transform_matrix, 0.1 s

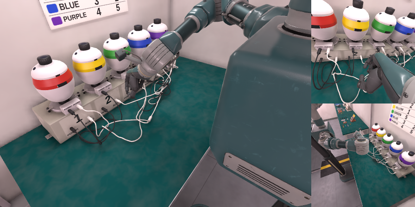R 492 -46 160, 15 36 -92, 87 -50 -5, 11, tips 17 28 106, 17 66 108, 7 44 74, -10 40 66, -21 39 59. Base. Camera 63 287 538, 51 -59 -62, -77 -64 -3
matrix: 0.476 0.866 0.155 0.492 0.788 -0.498 0.363 -0.046 0.391 -0.051 -0.919 0.160; gripper: 0.011; thumb: 0.017 0.028 0.106; index: 0.017 0.066 0.108; middle: 0.007 0.044 0.074; ring: -0.010 0.040 0.066; little: -0.021 0.039 0.059
base: 0.000 0.000 0.000

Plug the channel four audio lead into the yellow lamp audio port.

matrix: 0.178 0.983 0.041 0.461 0.888 -0.179 0.423 -0.055 0.423 -0.039 -0.905 0.156; middle: 0.007 0.044 0.075
